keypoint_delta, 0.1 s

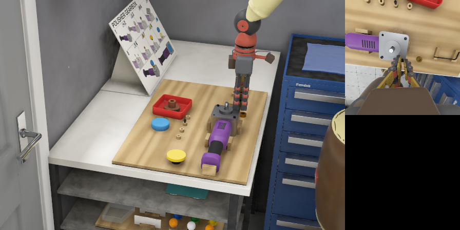R 239 848 1653, 0 100 1, 7 -1 100, 7. Base. Camera 943, 1 48 88, 100 -2 0

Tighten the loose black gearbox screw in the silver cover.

R499499498489501509508501488 B500500500
